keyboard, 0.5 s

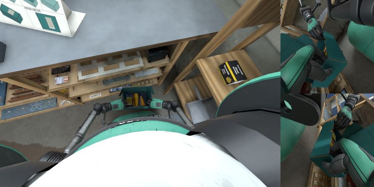R 125 786 151, -19 91 37, -98 -18 -6, 5, tips 15 34 123, 20 53 125, 3 55 126, -13 57 120, -28 53 108. L -106 777 139, 23 89 39, -97 25 2, 5, tips 15 -34 124, 21 -55 123, 4 -54 126, -12 -55 122, -27 -55 109. Base. Head -12 62. Camera 1200, 4 96 29, 100 -4 0

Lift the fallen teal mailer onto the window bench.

R> d1 r13 s4 k1 x5 little -2 0 0 L> d1 r13 s4 k1 x5
